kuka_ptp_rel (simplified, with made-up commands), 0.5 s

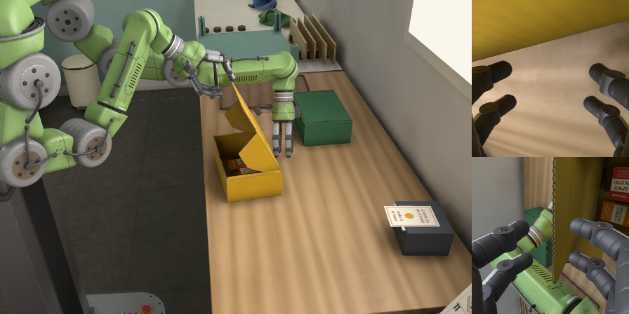R joints -50 -23 85 78 110 122 -17, 476 84 1178, 73 13 -67, -66 -12 -74, 37, tips 18 -27 147, 18 26 147, -18 26 147, -18 -26 147. L joints 6 38 29 24 63 -116 -68, 649 156 910, -3 -41 -91, 19 89 -41, 71, tips 18 43 147, 18 -43 146, -18 -43 146, -18 43 147. Torso joints 753. Base. Camera 483 -1092 1711, 1 84 -55, 100 -4 -3

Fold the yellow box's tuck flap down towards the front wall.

R: PTP_REL {A1 1.64, A2 3.99, A3 -4.15, A4 -2.62, A5 2.60, A6 -3.18, A7 2.93}
R: GRIP(22.3)
R: SET_thumb({thumb_x 0.0, thumb_y 4.7, thumb_z -1.0})
R: SET_index({index_x 0.0, index_y -6.2, index_z -1.6})
R: SET_middle({middle_x 0.0, middle_y -6.4, middle_z -1.5})
R: SET_ring({ring_x 0.0, ring_y 6.4, ring_z -1.5})
L: PTP_REL {A1 -0.25, A2 0.56, A3 -0.56, A4 -0.32, A5 0.09, A6 -0.22, A7 -0.80}
L: GRIP(70.8)
